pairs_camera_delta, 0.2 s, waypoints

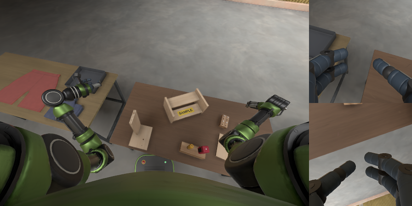R 717 23 838, -5 -3 100, -91 -41 -6, 13, tips 0 -16 146, 12 14 146, -12 14 146. L -369 -128 683, 0 -49 87, 100 0 0, 36, tips 0 27 145, 12 -26 147, -12 -26 147. Base. Head 0 60. Camera 1013, 0 -50 -87

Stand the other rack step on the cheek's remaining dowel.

R: position x=+36 y=+64 z=-19 rotation rx=-9.1 ry=+1.0 rz=-6.3 grip=+1 thumb thumb_x=+0 thumb_y=-1 thumb_z=-1 index index_x=+0 index_y=+0 index_z=+0 middle middle_x=+0 middle_y=+0 middle_z=+0 | L: rotation rx=+0.0 ry=+0.1 rz=-0.1 grip=+1 thumb thumb_x=+0 thumb_y=+0 thumb_z=+0 index index_x=+0 index_y=+0 index_z=+0 middle middle_x=+0 middle_y=+0 middle_z=+0 | base forward=+0 left=+0 turn_left=+0.0 | head pan=-0.2 tilt=+0.0
